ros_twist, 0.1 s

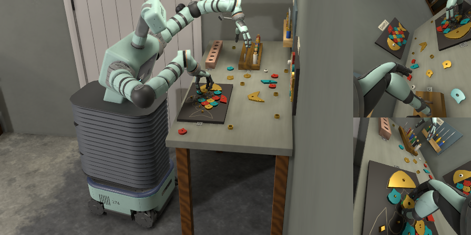R 498 -71 49, -1 1 -100, 62 78 0, 28, tips 12 19 104, 18 59 105, 3 61 105. L 578 299 144, 0 0 -100, -76 65 0, 81, tips 13 10 103, 18 -89 104, 3 -90 105. Base. Camera 1097 -1694 897, -36 79 -50, 92 38 -6

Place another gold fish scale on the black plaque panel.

right_twist: {linear: {x: 0.000, y: 0.000, z: 0.000}, angular: {x: 0.00, y: 0.00, z: 0.00}}
right_gripper: {position: 0.014}
right_thumb: {thumb_x: 0.000, thumb_y: 0.000, thumb_z: 0.000}
right_index: {index_x: 0.000, index_y: 0.000, index_z: 0.000}
right_middle: {middle_x: 0.000, middle_y: 0.000, middle_z: 0.000}
left_twist: {linear: {x: 0.000, y: 0.000, z: 0.000}, angular: {x: 0.00, y: 0.00, z: 0.00}}
left_gripper: {position: 0.081}
left_thumb: {thumb_x: 0.000, thumb_y: 0.000, thumb_z: 0.000}
left_index: {index_x: 0.000, index_y: 0.000, index_z: 0.000}
left_middle: {middle_x: 0.000, middle_y: 0.000, middle_z: 0.000}
cmd_vel: {linear: {x: 0.000, y: 0.000}, angular: {z: 0.00}}
